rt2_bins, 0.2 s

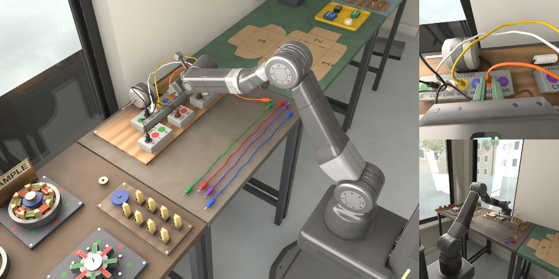R 814 -26 898, 71 0 -71, 0 -100 0, 11. Base. Camera -49 845 1839, 44 -55 -71, -80 -60 -3

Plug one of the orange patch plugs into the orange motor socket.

0 128 128 125 128 128 128 255 128 128 128
